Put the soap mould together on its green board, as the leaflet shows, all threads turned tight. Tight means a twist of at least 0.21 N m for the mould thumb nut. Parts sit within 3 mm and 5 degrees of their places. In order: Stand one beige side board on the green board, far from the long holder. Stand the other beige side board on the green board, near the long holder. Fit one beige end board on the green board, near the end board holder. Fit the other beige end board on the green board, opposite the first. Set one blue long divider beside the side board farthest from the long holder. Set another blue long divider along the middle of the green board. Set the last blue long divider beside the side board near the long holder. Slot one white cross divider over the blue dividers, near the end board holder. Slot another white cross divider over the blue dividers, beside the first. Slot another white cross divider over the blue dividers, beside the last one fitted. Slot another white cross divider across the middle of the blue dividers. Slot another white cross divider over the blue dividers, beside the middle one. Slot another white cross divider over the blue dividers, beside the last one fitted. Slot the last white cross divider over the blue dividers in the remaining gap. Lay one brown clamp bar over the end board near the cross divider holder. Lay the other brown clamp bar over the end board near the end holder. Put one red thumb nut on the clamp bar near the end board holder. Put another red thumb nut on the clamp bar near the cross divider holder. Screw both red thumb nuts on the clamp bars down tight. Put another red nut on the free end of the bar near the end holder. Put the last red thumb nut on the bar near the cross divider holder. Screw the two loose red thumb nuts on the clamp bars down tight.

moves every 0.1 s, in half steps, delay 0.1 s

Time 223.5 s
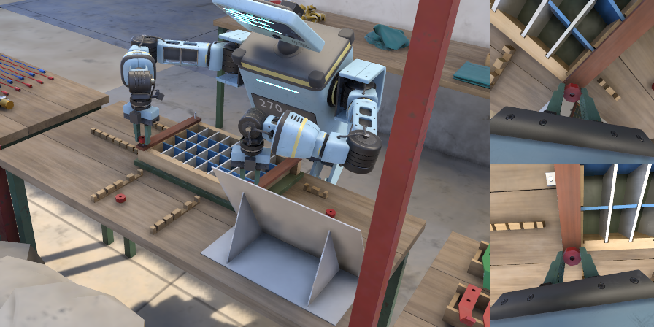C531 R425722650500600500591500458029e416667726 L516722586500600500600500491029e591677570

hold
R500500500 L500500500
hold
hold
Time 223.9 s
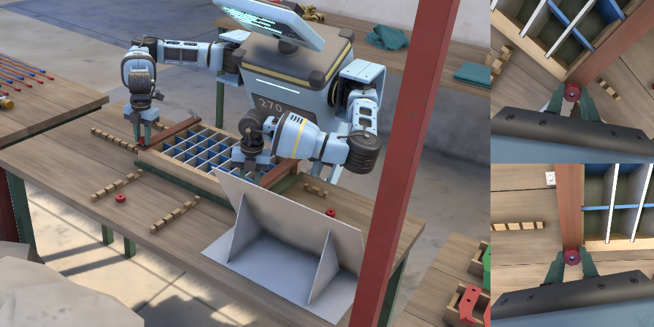C531 R425722650500600500591500458029e416667726 L516722586500600500600500491029e591677570

hold
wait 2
R500500500500546500500 L500500500500546500500
R500500500500590500500 L500500500502592500500
R500500500502604500500 L500500500502608500500
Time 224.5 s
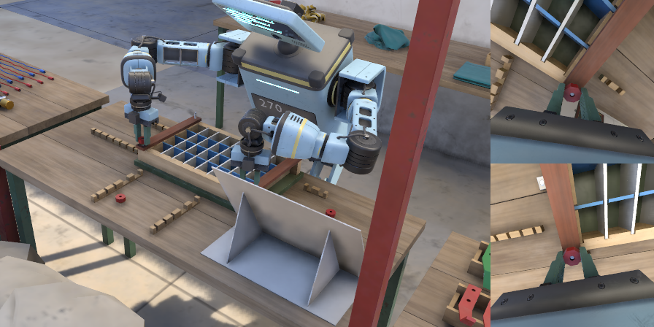C531 R425722650500600500572500430029e416668726 L516722586500600500591500458029e591677570

R500500500502606500500e500496498 L500500500502608500500e500492500
R500500500502606500500 L500500500502608500500
R500500500502606500500 L500500500504608500500
R500500500502608500500 L500500500504610500500e498498500
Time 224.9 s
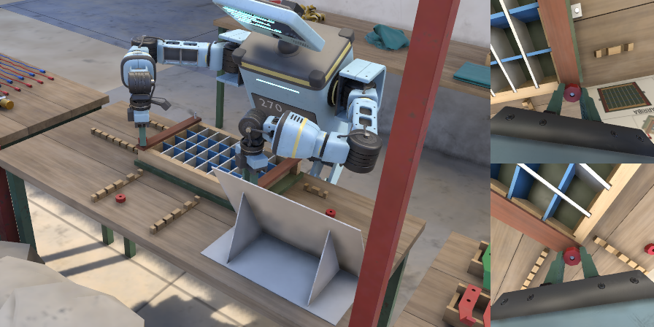C531 R425722650500600500510500400029e416667726 L516722586500600500541500409029e591676570

R500500500502602500500 L500500500504604500500
R500500500502576500500e500492498 L500500500504578500500
R500500500502550500500 L500500500504550500500
R500500500502538500500 L500500500504538500500
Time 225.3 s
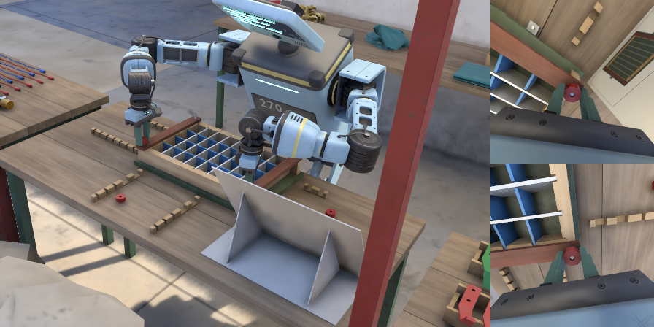C531 R425722650500600500447500415029e416667726 L516722586500600500475500403029e591676570

R500500500502536498500 L500500502502536498500e498492500
R500500500502534498500 L500500502502536498500
R500500500502540500500 L500500502504542500500
R500500500502566500500 L500500500504566500500
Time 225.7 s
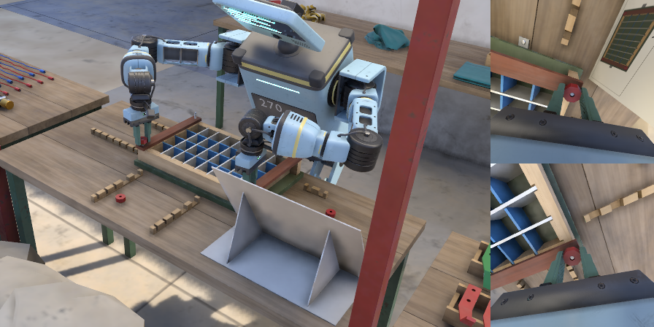C531 R425722650500600500426500433029e416667726 L516723586500600500449500414029e591675570

R500500500502592500500 L500500500504594498500
R500500500502602500500 L500502502504606498500e496496500
R500500500502606500500 L500502502504608498500
R500502500502606500500e500494498 L500502502504608498500
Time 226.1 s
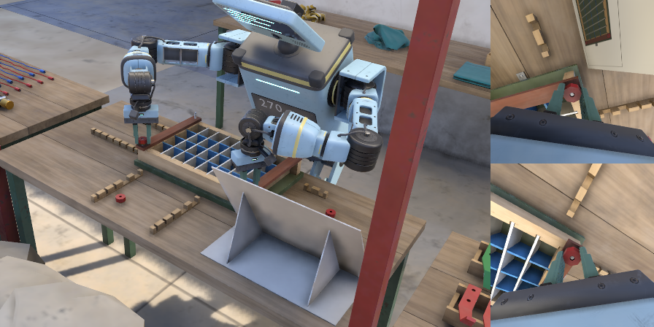C531 R425722650500600500400500496029e416667726 L516723586500600500405500468029e591675570

R500502500502606500500 L500502502504608498500
R500502500502606500500 L500502502502610498500e498494500
R500502500502606500500 L500502502502610498500
R500502500502608500500 L500502502504610498500
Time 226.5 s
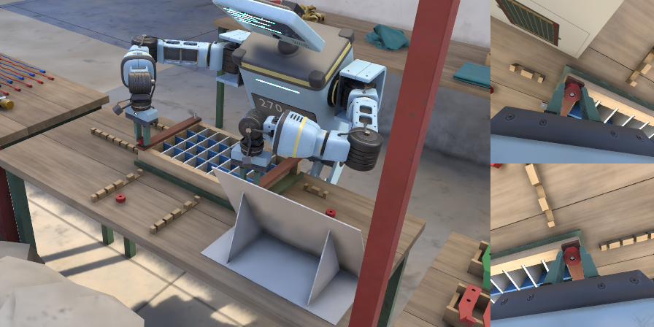C531 R425722650500600500428500569029e416667726 L516723586500600500412500548029e591674570

R500502500502608500500 L500502500502608498500e498496500
R500502500502606500500 L500502500502608498500
R500502500502606500500e500492498 L500502500502602500500
R500502500502606500500 L500502500502564500500
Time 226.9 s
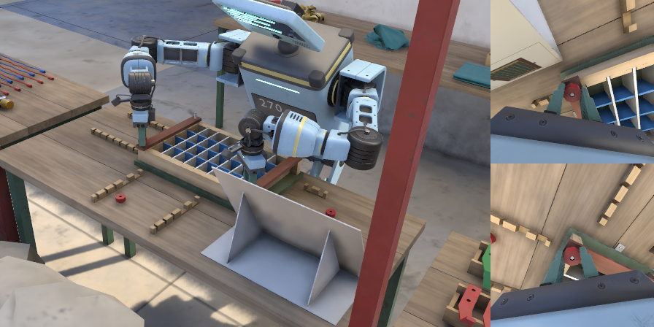C531 R425722650500600500501500600029e416667726 L516723586500600500475500597029e591674570

R500502500502606500500 L500502500502522498500
R500502500502608500500
R500502500502600500500
R500502500502562500500
